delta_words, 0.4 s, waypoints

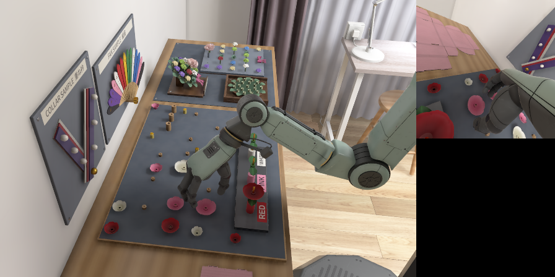R 23 742 675, -1 100 -1, -89 -1 -45, 66, tips 20 14 149, 31 98 150, 8 99 150, -13 49 80. Base. Camera 809, 2 63 78, 100 -4 0

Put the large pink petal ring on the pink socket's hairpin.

R left 1 down 11 near 10 ccw 4 close 1t500500500i500500500m500500500r500500500 B500500500
